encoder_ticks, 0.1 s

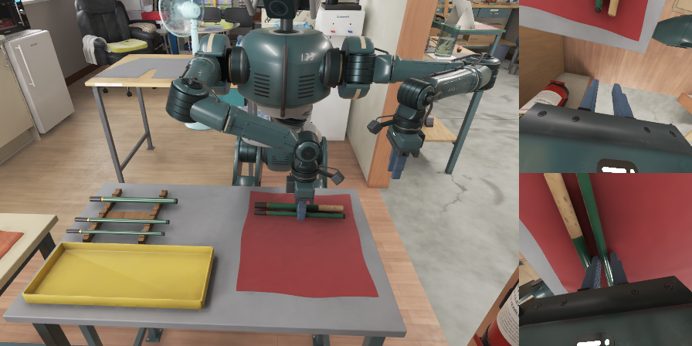R joints 92 2 -110 95 -90 69 2, 366 61 14, -1 0 -100, 100 1 -1, 19. L joints 104 78 -101 133 94 -91 -36, 321 298 135, -1 0 -100, -100 0 1, 26. Torso joints 349. Base. Camera 1064 -5 595, -84 -6 -55, -7 100 0
3089,2073,794,3130,1025,2838,2071,19,3232,2940,899,3557,3121,1017,1641,26,349,0,0,2048

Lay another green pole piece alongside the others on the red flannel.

3112,2081,813,3147,1045,2856,2072,19,3232,2940,899,3558,3121,1017,1641,26,349,0,0,2048
